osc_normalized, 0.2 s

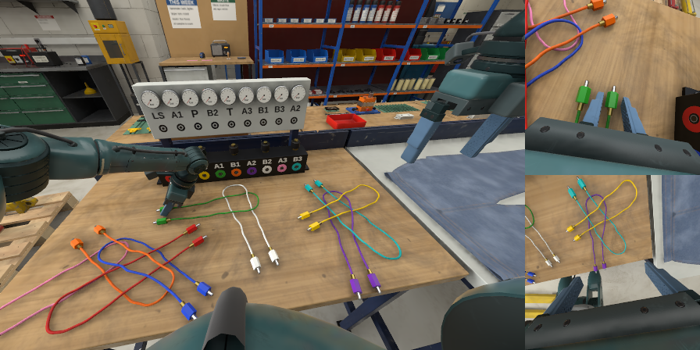R 324 -355 296, 0 0 -100, 0 -100 0, 110. L 528 241 16, -4 61 -79, 100 8 0, 32. Base. Camera 114 -13 455, 77 -11 -63, -15 -99 0

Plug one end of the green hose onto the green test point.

[0.000, 0.000, 0.000, 0.000, 0.000, 0.000, -1.00, 0.000, 0.000, 0.000, 0.000, 0.000, 0.000, 0.99, 0.000, 0.000, 0.000]
